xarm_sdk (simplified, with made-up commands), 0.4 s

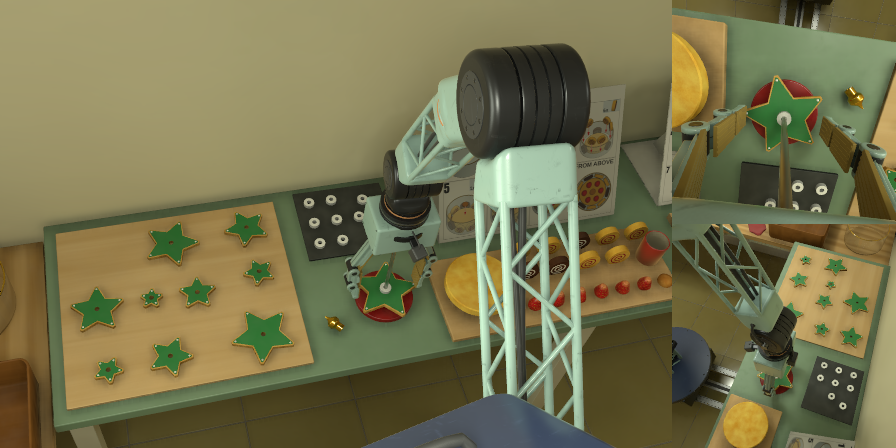R 718 -43 55, 1 0 -100, 0 100 0, 118. Base. Camera -92 374 1424, 57 -21 -80, -24 -97 8
arm.set_servo_cartesian([718.5, -43.0, 55.3, 179.8, 0.3, 179.9])
arm.set_gripper_position(572)
base.move(0.0, 0.0, 0.0)

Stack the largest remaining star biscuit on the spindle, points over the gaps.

arm.set_servo_cartesian([717.8, -43.0, 65.5, 179.8, 0.3, 179.9])
base.move(-0.2, 0.0, 0.0)
